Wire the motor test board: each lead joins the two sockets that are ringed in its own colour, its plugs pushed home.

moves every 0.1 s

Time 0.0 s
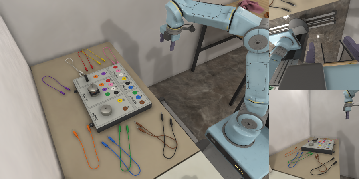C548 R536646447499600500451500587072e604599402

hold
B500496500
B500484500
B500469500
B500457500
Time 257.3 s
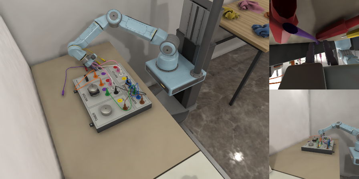C548 R429727500566571477532501595023e458662554

hold
hold
R500499499500500500477
hold
R500500500
hold
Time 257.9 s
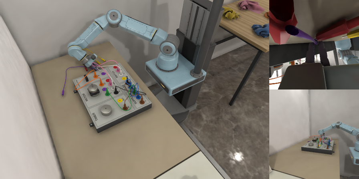C548 R429727500566571477532501595011e458662554

hold
hold
hold
hold
R499495500
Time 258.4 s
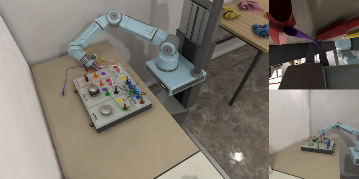C548 R429727500566571477532501595011e458662554

R499488500500500501500
R499476498501499504500
R498465496502498508500e511472496
R499458493504497513500e516464495
R500457492505497516500e520459494
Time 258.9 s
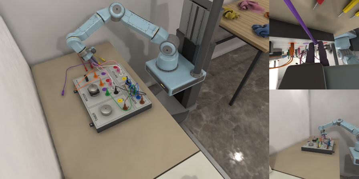C548 R428710498555581482529501596011e463650552

R502457489506496518500e523458491
R502459487505496518500
R504462482505497518500
R505465476504497518500
R507471469504496518500
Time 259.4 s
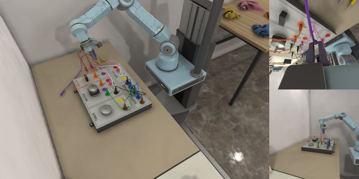C548 R430689488525597493522501598011e477629546

R508478466504496518500e518476481
R510485463504496518500e516480480
R511490461503496518500e516482478
R512495459503496519500e515484476
R513499460503496519500e514486475
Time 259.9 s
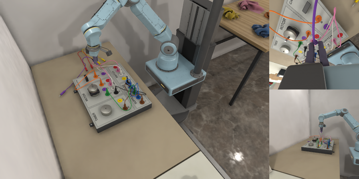C548 R436684467491600501514500599011e486618534

R513505461502496519500e513488474
R513511463502497518500e511491474
R512519468502497519500e508494473
R511526475502496519500e506497474
R511532481502496518500e504500475
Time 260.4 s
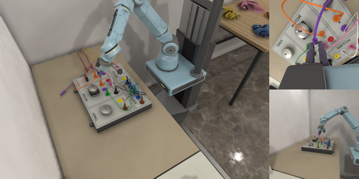C548 R443693450456590503507500600011e491613519

R511534486501496518500e502502474
R509528492500497515500
R506519497500498510500
R502511499500499505500
R501505500
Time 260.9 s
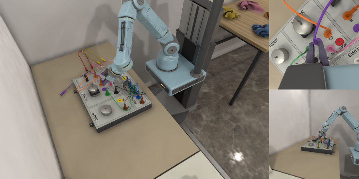C548 R446705447439579501503501600011e491615510

R500502501
hold
hold
hold
hold
hold
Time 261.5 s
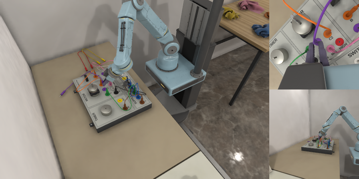C548 R446705447439579501503501600011e491615510

R500504501503500504500
R501509502504500507500
R501511501503500506500
R500510501
R500508500
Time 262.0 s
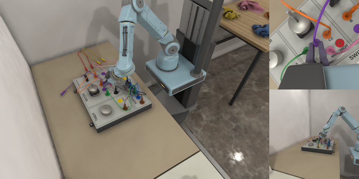C548 R446709448433574505503497600011e490617505

R500506500
R500506500
R500507500
hold
hold
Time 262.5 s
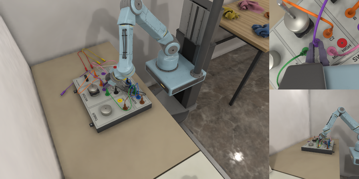C548 R446712448433574504503497600011e489618504

hold
hold
R500508500
R500514500500500499500
R500513500
R500509500
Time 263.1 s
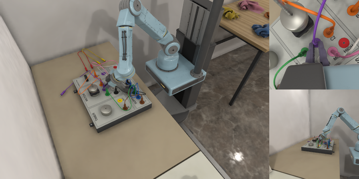C548 R446714448433574504503497600011e487620503

R500506500
R500503500
R500502500500500499500
hold
hold
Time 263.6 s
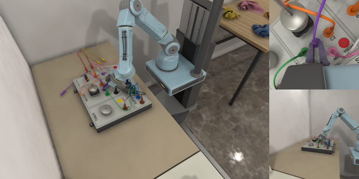C548 R446714448433574504503497600011e487620503

R500502500500500499510
R500502500500500499509
hold
hold
hold
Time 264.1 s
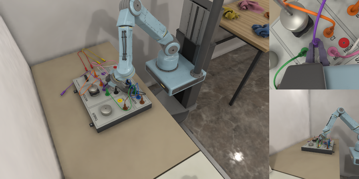C548 R446714448434575504503497600011e487619503

hold
hold
hold
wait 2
R501497500
R503493499500501500500
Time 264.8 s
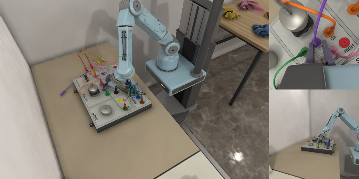C548 R446715448434575504503497600020e487619503

R507487498500504499500
R509481496500507497510
R506477497499511494500e507493503
R501475498498515492500e504496505
R495476500498517491500e502498504
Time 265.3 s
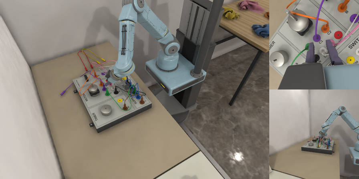C548 R449704446442580514520497598030e491616504

R492476500498517492500e500500503
R487477502497517492500
R483480503496516492500
R479484503496516492500
R477488503496517492500
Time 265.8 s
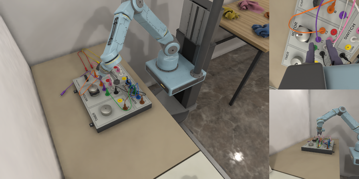C548 R442692447462589523548498588030e489617506

R475492504495517493500
R474494505494516494500
R473495505494517494500
R473496505494517494500
R474497505493516494500
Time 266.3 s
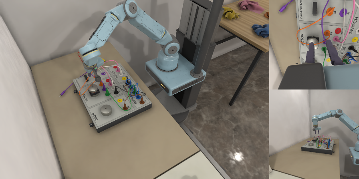C548 R428689449481596523573498568030e481624505

R474498505493516495500
R473499505493517495500e481520500
R473500504492517496500
R474501505492516497500
R475500505492516497500
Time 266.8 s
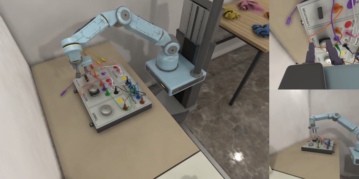C548 R414688452496599512591499542030e472634504

R474501505491516497500
R473502505491517498500
R474503505491517498500
R475504504491516499500
R474506505491516500500
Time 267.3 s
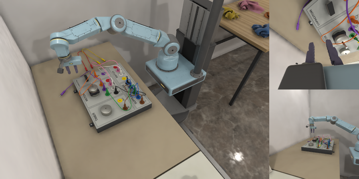C548 R400689455502600495599499513030e465645504

R475507504491516500500
R477509504491516500500
R477511504491516501500
R478514504491517502500
R481517504491517503500
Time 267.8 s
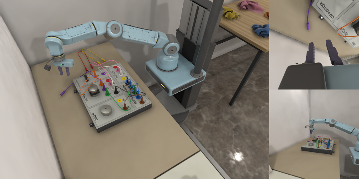C548 R387695457497598479598499481030e460655506

R486519503491516503500e494503526
R488522503491516503500
R491524502491516504500
R494523501492516505500
R494524502492516505500
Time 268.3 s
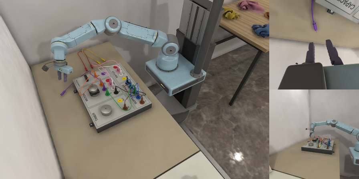C548 R380707458482593467588500452030e458655520

R494525502492516505500
R496525502492516506500
R497524501493516506500
R499519501495513505500
R500514500496509504500
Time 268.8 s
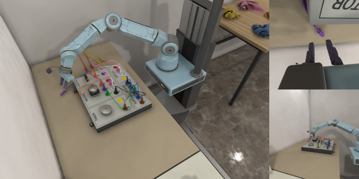C548 R378720459463585464570500429030e458653526

R501507500498505502500e503493496
R500503501e502495495
R500501500e501498497
hold
hold
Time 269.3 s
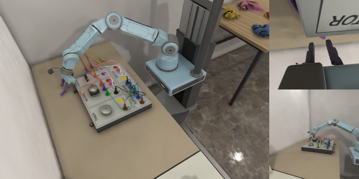C548 R378722459460584464567500426030e459651524

hold
R499503495e500501493
R498507490500499500500e499503486
R498512490e499505486
R498514494e498506489
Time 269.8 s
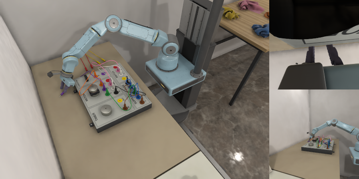C548 R377725456460584463568500427030e459652520

R499512497e499504493
R499507499e500502495
R499503500e500501498
Re500500499
R500500500
